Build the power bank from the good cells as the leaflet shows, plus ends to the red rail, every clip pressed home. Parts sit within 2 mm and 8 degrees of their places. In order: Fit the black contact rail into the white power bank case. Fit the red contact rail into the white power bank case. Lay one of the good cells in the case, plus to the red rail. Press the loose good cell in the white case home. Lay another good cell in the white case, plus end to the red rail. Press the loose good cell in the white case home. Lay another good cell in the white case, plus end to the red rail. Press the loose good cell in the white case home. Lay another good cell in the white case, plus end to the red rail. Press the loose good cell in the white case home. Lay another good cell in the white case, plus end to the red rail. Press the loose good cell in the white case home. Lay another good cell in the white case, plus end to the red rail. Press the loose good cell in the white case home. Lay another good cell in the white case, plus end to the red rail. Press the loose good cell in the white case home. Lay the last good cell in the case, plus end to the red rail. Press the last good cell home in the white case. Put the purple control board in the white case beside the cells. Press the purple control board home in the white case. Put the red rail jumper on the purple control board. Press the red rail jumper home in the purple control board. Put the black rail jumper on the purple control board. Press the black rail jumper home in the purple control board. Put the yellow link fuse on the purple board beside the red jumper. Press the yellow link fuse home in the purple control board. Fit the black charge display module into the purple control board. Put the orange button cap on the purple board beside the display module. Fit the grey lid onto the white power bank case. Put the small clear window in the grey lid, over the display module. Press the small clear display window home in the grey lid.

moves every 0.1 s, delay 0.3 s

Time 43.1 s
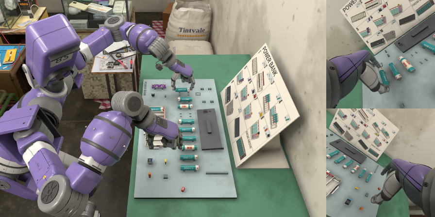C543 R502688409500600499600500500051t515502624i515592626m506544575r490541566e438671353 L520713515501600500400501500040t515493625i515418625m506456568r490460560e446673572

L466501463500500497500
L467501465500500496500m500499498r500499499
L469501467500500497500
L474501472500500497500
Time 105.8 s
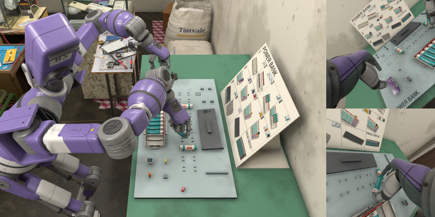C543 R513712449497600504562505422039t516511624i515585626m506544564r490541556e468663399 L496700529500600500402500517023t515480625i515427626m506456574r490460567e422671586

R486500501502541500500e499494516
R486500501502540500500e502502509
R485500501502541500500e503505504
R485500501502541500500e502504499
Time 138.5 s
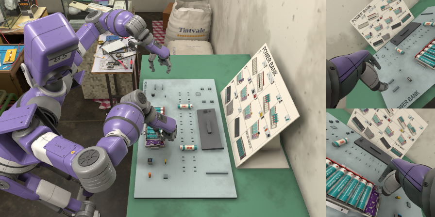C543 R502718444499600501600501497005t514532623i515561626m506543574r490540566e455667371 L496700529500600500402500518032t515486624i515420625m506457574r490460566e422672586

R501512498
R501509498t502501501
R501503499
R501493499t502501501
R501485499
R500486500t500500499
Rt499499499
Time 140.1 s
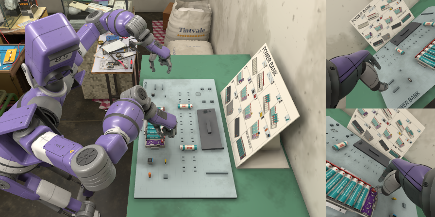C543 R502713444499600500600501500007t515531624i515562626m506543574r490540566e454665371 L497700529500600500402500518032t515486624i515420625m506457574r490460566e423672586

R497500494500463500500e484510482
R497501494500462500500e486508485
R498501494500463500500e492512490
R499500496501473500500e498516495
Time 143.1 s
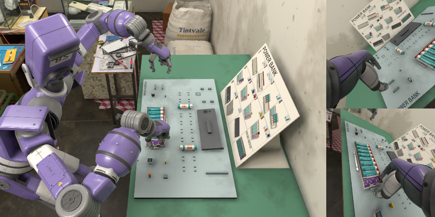C543 R493717438500600500568500573024t515519624i516574626m506543574r490540566e444686356 L497700528500600500402500518032t515486624i515420625m506457574r490460566e423672586

R500507499
R500508499i500502500
Ri500503500
R500509499
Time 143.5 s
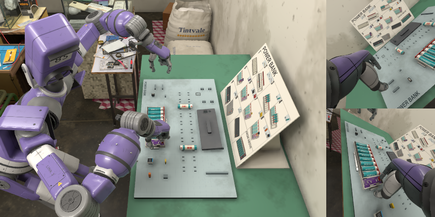C543 R494717439501600501568499573024t515519624i515573625m506543574r490540566e443687356 L497700529500600500402500518032t515486624i515420625m506457574r490460566e423672586

R500510499i499504501
hold
Ri499505502
hold
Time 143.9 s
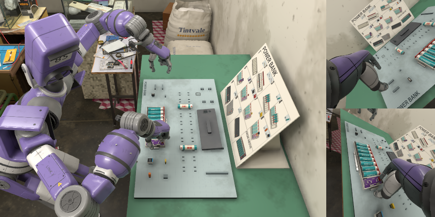C543 R494718439501600501568498573024t515519624i515572624m506543574r490540566e443687356 L497700529500600500402500518032t515486624i515420625m506457574r490460566e423672586

hold
Ri500506501
hold
R500508499i499507501 L501501499t500497500i500503500
R500502499 L498502495500498500500t500492500i500508500
R500494499 L495505490500496500500t500488500i500512500
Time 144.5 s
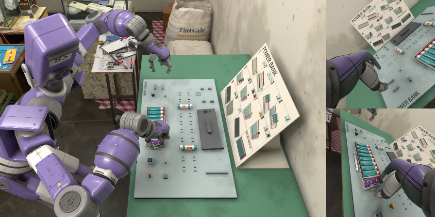C543 R494718439502600501568498573024t515519624i515573625m506543574r490540566e443687356 L496700529500600500402500518032t515486624i515420625m506457574r490460566e423672586

R501479499499501502500i499506501 L490508482501494500500t500499500i500503500
R501467495500503501500i500499500 L485511475501492501500t501492499i501508499m500500499r500500499e511493495
R501470481500510500500i501496499 L483516473500491500500t500499500i500503500m500500501r500499500e513493493
R502479467500517500500i501495499 L485520476500492500500t500496500i500504500m500500501e513495493
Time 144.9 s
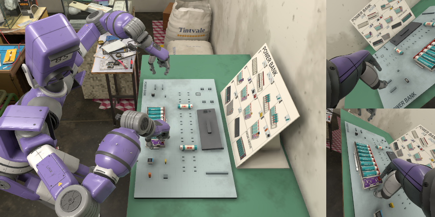C543 R494716438500600500568500573027t515519624i514579626m506543574r490540566e443686356 L495701525500600500401500514019t515477625i515429625m506457574r490460566e423672585

R503486456500523501500 L490524484500494500500t500497500i500503500m500500501
R503490453500525501500 L496523492t501485496i502514496m500500498r500500498
R503493457499523500500 L499519498t500497499i500502499m500499500r500501500
R503495462499520500500 L499513500t499503501i499496501
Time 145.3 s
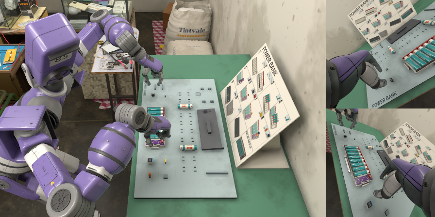C543 R494704428500600501581500559025t515519624i515575625m506543574r490540566e440681354 L489709515500600500400500502014t515474624i515433625m506457574r490459566e429669583

R503496468500517500500 Lt499507502m500500501
R502497475500513500500
R501498483499509500500
R501498489499506500500
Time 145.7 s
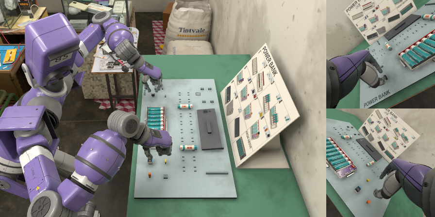C543 R496701412499600501595501532025t515519624i515574625m506543574r490540566e430680348 L488716514500600500400500500007t515469623i516437624m506456574r490460566e430672582

hold
R500500499
hold
hold
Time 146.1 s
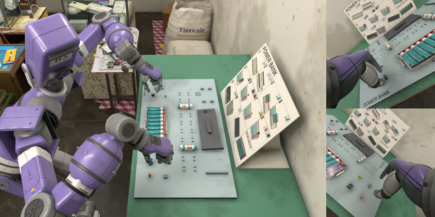C543 R497700403499600501599501517025t515519624i515574625m506543574r490540566e427680346 L488716514500600500400500500012t515472624i515434625m506457574r490460566e430672582

L500506500500500501500
L500510499
L500510499
L500507500t500497500i500502500
L500505500t500495500i500505500
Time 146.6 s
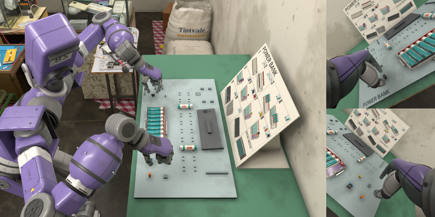C543 R496700403499600500598501517025t515519624i515574625m506543574r490540566e427680346 L488717514499600500400499500012t515472624i515434625m506457574r490460566e430672582

Lt500495500
L500501500t500496500i500505500
Lt500496500i500505500
Lt500496500i501505500
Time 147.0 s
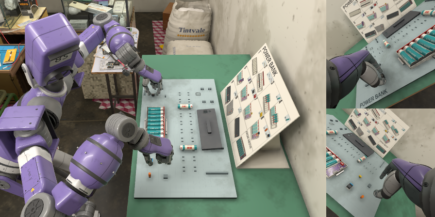C543 R496700403499600500598501517025t515519624i515574625m506543574r490540566e427680346 L488720513499600500400499500007t515469624i515437625m506457574r490460566e431673582

Lt500498499i500503499
Lt501494498i501507498m500500498r500499498
Lt501493497i501507497m500500497r500500497
Lt501492498i501508498m500500497r500500497
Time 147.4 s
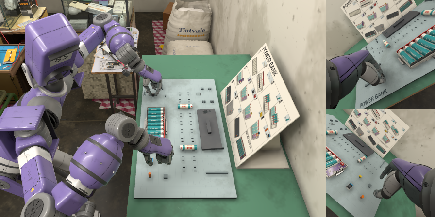C543 R496700403499600500598501517025t515519624i515574625m506543574r490540566e427680346 L488720513499600500400499500003t515466625i516440626m506457574r490460566e431673582

Lm500500497r500500497
L500499500i501507498m500500497r500500497
L500493500m500500497r500500497
L500486498500501500500
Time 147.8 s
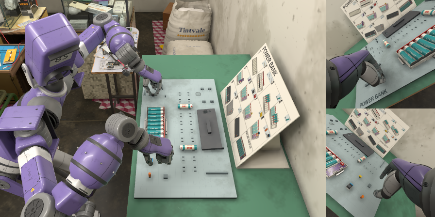C543 R496700403499600500598501517025t515519624i515574625m506543574r490540566e427680346 L488720513499600500400499500002t515466624i516441626m506456571r490460563e431674582

L500480491500506500500m500500497r500499498
L499478481500512500500e506487495
L499485468500520500500e513488490
L498495457500527500500m500499498r500499499e519492487
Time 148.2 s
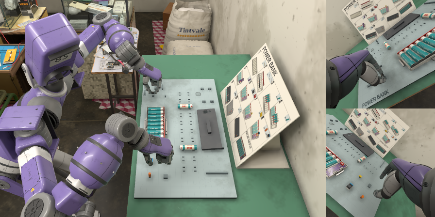C543 R496700403499600500598501517025t515519624i515574625m506543574r490540566e427680346 L488716513499600500400499502002t515466624i516442626m507456568r490460559e431672582

L498500452499531500500e523496483
L497500449499533500500e526498480
L497501449499533500500e528498475
L497501449499533500500e528498473
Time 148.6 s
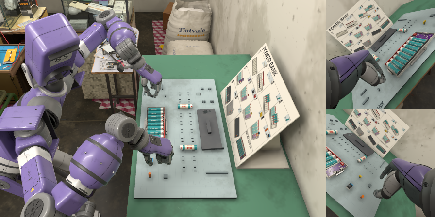C543 R496700403499600500598501517025t515519624i515574625m506543574r490540566e427680346 L487711498499600501406499535003t515466624i516442626m507456565r490458558e436668578

L498500449499533500500
L498500449499533500500
L498501451499531500500
L497501453499530500500
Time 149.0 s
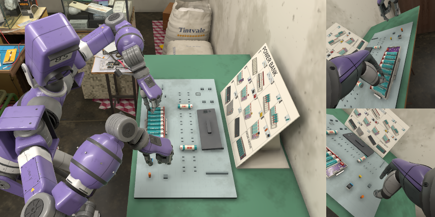C543 R496700403499600500598501517025t515519624i515574625m506543574r490540566e427680346 L486711475499600501434499575003t515466624i516442626m507455565r490458558e448666568

L497500458499527500500e522506462
L498501465499523500500
L499507473499517500500
L499512482500512500500
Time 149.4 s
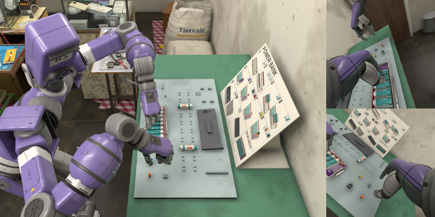C543 R496700403499600500598501517025t515519624i515574625m506543574r490540566e427680346 L485711454499600501475499597003t515466624i516442626m507455565r490458558e462669551

L499513491500506500500
L500511497
L500507500
hold
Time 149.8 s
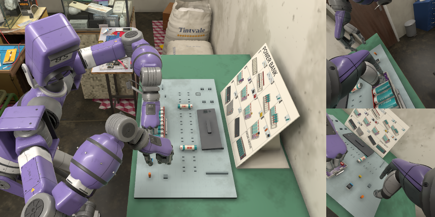C543 R496700403499600500598501517025t515519624i515574625m506543574r490540566e427680346 L485714444499600501499499600003t515466624i516442626m507455565r490458558e468673539

hold
hold
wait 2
L500501500500499499500
L501503500
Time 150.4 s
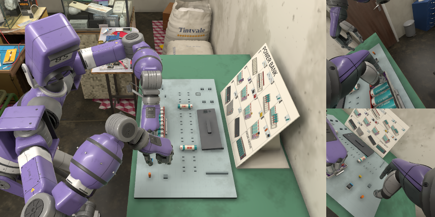C543 R496700403499600500598501517025t515519624i515574625m506543574r490540566e427680346 L485717444499600500499500600003t515466624i516442626m507455565r490458558e468675539

L501503500
L500503500500499500500t501494498i501505498
L500503500t500498500i500502500
L500502500t500501500i500499500
Lt500502500i500499500
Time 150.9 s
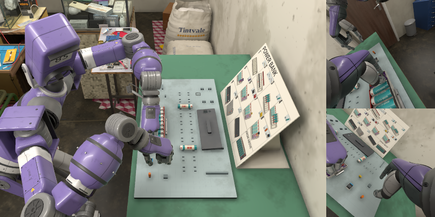C543 R496700403499600500598501517025t515519624i515574625m506543574r490540566e427680346 L485718444500600501498499600003t515466624i516442626m507455565r490458558e468675539

Lt500503500i500499500
Lt500503500i500498500
L500500500t500505500i500497499
L500497500t500506500i499497499
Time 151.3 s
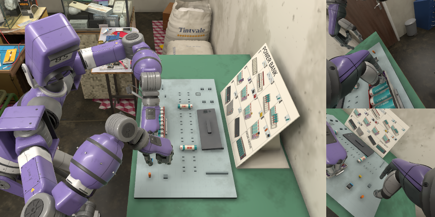C543 R496700403499600500598501517025t515519624i515574625m506543574r490540566e427680346 L485719444500600501497499600004t515467624i516440626m507455565r490458558e468675539

L500495500t500506501i499497500
L500493500t500505501
L500493500i500500501
Lt500499500m500500502r500501502
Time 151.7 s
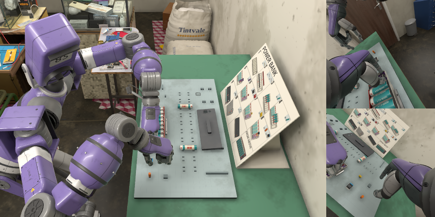C543 R496700403499600500598501517025t515519624i515574625m506543574r490540566e427680346 L485718444500600501497499600008t515469624i516437625m507455565r490458558e468675539

Lt500497500r500501505
Li500500499m500502505r500501506
Li500500499m500501504r500501505
Lr500501503
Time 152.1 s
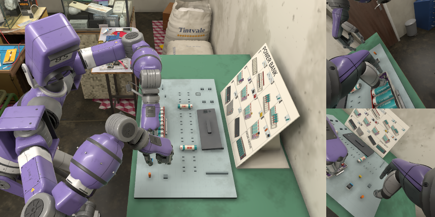C543 R496700403499600500598501517025t515519624i515574625m506543574r490540566e427680346 L485716444500600500497500600013t515473625i515436626m507455565r490458558e468674539

Lm500500502r500500502
Lm499500502
L500500495m499500502
L499501490499500500500m500500502e502497492
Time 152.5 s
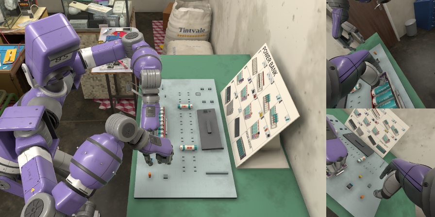C543 R496700403499600500598501517025t515519624i515574625m506543574r490540566e427680346 L485716444500600501497499600009t515470625i515436625m507457570r490460565e468674539

L499501489m500500502
L500500491m500500502
L500502495
L500503498
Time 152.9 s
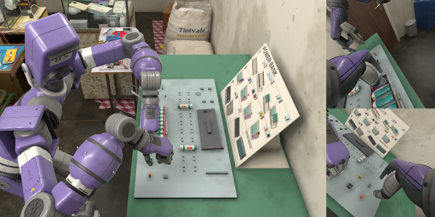C543 R496700403499600500598501517025t515519624i515574625m506543574r490540566e427680346 L485716441500600500497500600009t515470625i515436625m506457572r490460566e469674537

L500504500
L500504500
L500505501
L500506501
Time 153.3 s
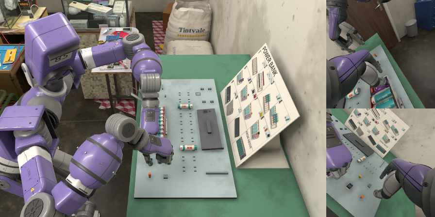C543 R496700403499600500598501517025t515519624i515574625m506543574r490540566e427680346 L485717439500600500497500600009t515470625i515436625m506457574r490460566e469674535

L500508500
L501509500
L501510500
L500511500
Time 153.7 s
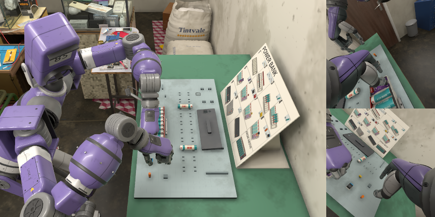C543 R496700403499600500598501517025t515519624i515574625m506543574r490540566e427680346 L485717439500600500497500600008t515470624i515436625m506457574r490460566e469674535

hold
hold
hold
Rt500504500i500495500 L501503501
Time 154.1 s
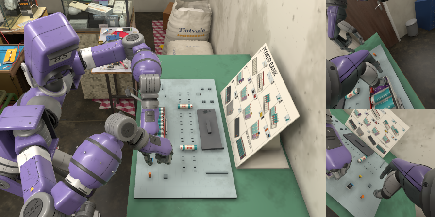C543 R496700403499600500598500517025t515519624i515574625m506543574r490540566e427680346 L485717439501600500497500600009t515470624i515436625m506457574r490460566e469674535

R501500500500501500500t500509500 L501493501t500503500i500498500
R501501501500505500500t500504500i500495500 L501477502499499500500
R501501504500511500500t500503500i500495500 L501464508499497500500e494480508
R502502507500519500500t500503500e515495507 L503471525500490500500
R503503510500526500500i500497500e523493512 L506482542500482500500
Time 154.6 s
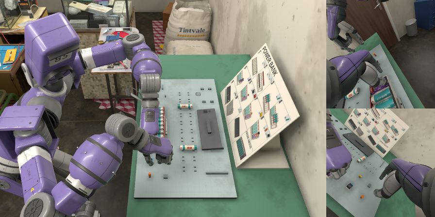C543 R497700403499600500599501517019t515523624i515571625m506543574r490540566e427680346 L485716439500600501497499600009t515471624i515435625m506457574r490460566e469674535

R504504513499532500500i500496499e530492518 L508492551499478500500
R504505514499537501500t500510498i501488497m500500498r500500498e536489524 L508497553500477501500
R504505514500539501500t500502500i500498500m500501500r500500499e535481528 L508497553500476501500
R504505513500538500500t501507498i501494498m500500499r500500498e529470530 L508497552500477500500
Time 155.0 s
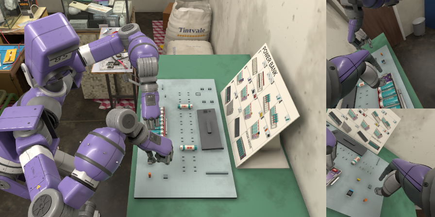C543 R497701405499600501600501495013t515526624i515567625m506543574r490540566e433678349 L486705446500600500486500599013t515473624i515434625m506457574r490460566e464666544

R504505513499539500500t499496501i499506501m500500501r500500501e527464535 L508497555501476500500
R504504514499540500500e524462538 L508497555501476500500
R504505514499539501500i499506502e520464540 L507498554501477501500
R504505513499538500500e516465542 L508496553500477500500
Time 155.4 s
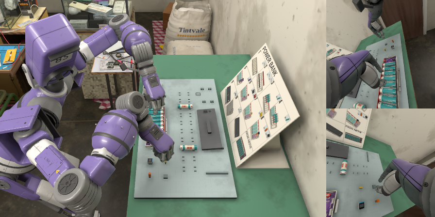C543 R499703411499600501583502444005t515532623i516560624m506544573r490540565e447670360 L489704469500600499452501588013t515473624i515434625m506457574r490460566e452665563

R503507512500535500500t500499500e512472539 L508498553500477500500
R503510510500530500500e509479534 L508497552501477500500
R502518506500520500500e506489522 L507497549501478501500
R501523503500510500500e506500512 L507497546501479500500
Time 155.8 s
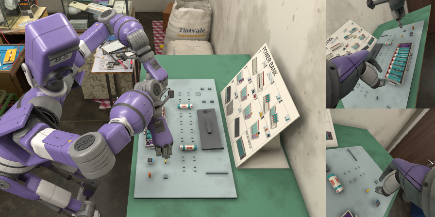C543 R500706418499600500531500405010t515529624i515565625m507543574r490540566e455655378 L493702496500600499422501562013t515473624i515434625m506457574r490460566e437667577

R500520501500503500500 L506499538501483500500
R500514500 L504499530501487500500
R500507500 L503498520501492500500
L502499512500495500500
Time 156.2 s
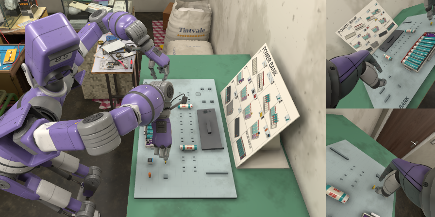C543 R501713421499600500500500400011t515529624i515565626m507543574r490540566e458650388 L495701518500600499406500533013t515473624i515434625m506457574r490460566e426670584

L501500506500497500500
hold
hold
hold
